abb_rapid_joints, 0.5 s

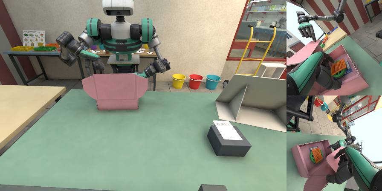R joints 56 33 -30 97 91 -94 -79, 502 -98 1006, 33 21 -92, -48 88 3, 41, tips 16 9 125, 14 86 125, 6 44 72, -9 41 64, -21 39 58. L joints 26 26 -14 102 83 -86 -59, 445 88 886, 1 -34 -94, -4 94 -34, 42, tips 15 -8 123, 15 -87 125, 6 -44 75, -10 -40 66, -21 -39 60. Torso joints 251. Base. Camera 1199 136 1297, -85 3 -53, 3 100 1
T_ROB_R: MoveAbsJ [56.1,32.9,-30.1,96.6,90.6,-93.6,-79.2], vmax, fine, tool0;
T_ROB_R: g_MoveTo 40.7;
T_ROB_R: Set_thumb [15.6,9.0,124.9];
T_ROB_R: Set_index [14.2,85.9,124.9];
T_ROB_R: Set_middle [6.3,43.7,72.4];
T_ROB_R: Set_ring [-9.5,40.6,64.2];
T_ROB_R: Set_little [-21.3,39.4,58.1];
T_ROB_L: MoveAbsJ [25.7,26.0,-14.0,102.3,82.8,-86.1,-58.8], vmax, fine, tool0;
T_ROB_L: g_MoveTo 42.0;
T_ROB_L: Set_thumb [15.5,-8.3,123.2];
T_ROB_L: Set_index [14.9,-86.9,125.4];
T_ROB_L: Set_middle [6.3,-43.6,74.6];
T_ROB_L: Set_ring [-9.8,-39.8,66.3];
T_ROB_L: Set_little [-21.2,-38.7,59.7];
Set_torso [251.4];
Set_base [0.0,0.0,0.0];

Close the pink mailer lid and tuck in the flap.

T_ROB_R: MoveAbsJ [57.2,40.2,-26.2,98.0,92.0,-98.1,-80.1], vmax, fine, tool0;
T_ROB_R: g_MoveTo 43.2;
T_ROB_R: Set_thumb [15.4,6.7,124.9];
T_ROB_R: Set_index [15.1,87.4,125.8];
T_ROB_R: Set_middle [6.3,43.7,74.7];
T_ROB_R: Set_ring [-9.5,40.6,66.3];
T_ROB_R: Set_little [-21.3,39.4,59.2];
T_ROB_L: MoveAbsJ [24.5,25.5,-13.8,101.0,83.4,-85.4,-60.7], vmax, fine, tool0;
T_ROB_L: g_MoveTo 50.4;
T_ROB_L: Set_thumb [19.3,0.8,123.2];
T_ROB_L: Set_index [14.9,-87.1,125.3];
T_ROB_L: Set_middle [6.3,-42.9,74.0];
T_ROB_L: Set_ring [-9.9,-40.0,65.8];
T_ROB_L: Set_little [-21.4,-39.5,59.0];
Set_base [-0.1,-0.1,0.0];
